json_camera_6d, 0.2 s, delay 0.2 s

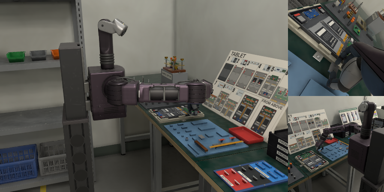R 260 101 1519, 2 96 28, -31 -26 91, 10, tips 14 23 91, 15 54 93, 5 37 59, -8 35 52, -17 33 47. Base. Camera 565, -2 -96 -28
{"arm": {"position": [0.260, 0.101, 1.519], "rotation": [-0.949, 0.102, -0.297, -0.314, -0.256, 0.914], "gripper": 0.010, "thumb": [0.014, 0.023, 0.091], "index": [0.015, 0.054, 0.093], "middle": [0.005, 0.037, 0.059], "ring": [-0.008, 0.035, 0.052], "little": [-0.017, 0.033, 0.047]}, "base": [0.000, 0.000, 0.000]}

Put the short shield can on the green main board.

{"arm": {"position": [0.271, 0.074, 1.610], "rotation": [-0.950, 0.109, -0.294, -0.313, -0.259, 0.914], "gripper": 0.007, "thumb": [0.014, 0.024, 0.090], "index": [0.015, 0.051, 0.091], "middle": [0.005, 0.037, 0.059], "ring": [-0.008, 0.035, 0.052], "little": [-0.017, 0.033, 0.047]}, "base": [0.000, 0.000, 0.000]}
